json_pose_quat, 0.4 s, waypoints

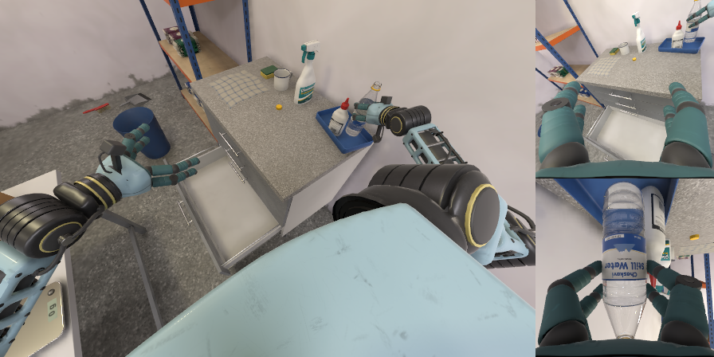R 365 -663 1022, 74 -45 -50, 52 86 0, 50, tips 19 -33 130, 19 33 131, -19 32 131, -19 -32 131. L 454 -8 1144, 50 -79 -34, -86 -41 -31, 112, tips 19 66 131, 19 -66 131, -19 -66 131, -19 66 131. Camera 108 -42 1459, 43 -30 -85, -57 -82 0
{"right": {"position": [0.365, -0.663, 1.022], "rotation": [0.481, 0.232, 0.835, -0.133], "gripper": 0.050, "thumb": [0.019, -0.033, 0.130], "index": [0.019, 0.033, 0.131], "middle": [-0.019, 0.032, 0.131], "ring": [-0.019, -0.032, 0.131]}, "left": {"position": [0.454, -0.008, 1.144], "rotation": [0.187, 0.641, -0.509, 0.543], "gripper": 0.112, "thumb": [0.019, 0.066, 0.131], "index": [0.019, -0.066, 0.131], "middle": [-0.019, -0.066, 0.131], "ring": [-0.019, 0.066, 0.131]}}

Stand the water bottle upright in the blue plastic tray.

{"right": {"position": [0.350, -0.694, 1.027], "rotation": [0.478, 0.252, 0.829, -0.144], "gripper": 0.035, "thumb": [0.019, -0.022, 0.128], "index": [0.019, 0.011, 0.126], "middle": [-0.019, 0.010, 0.125], "ring": [-0.019, -0.011, 0.125]}, "left": {"position": [0.454, -0.007, 1.144], "rotation": [0.188, 0.641, -0.509, 0.543]}}
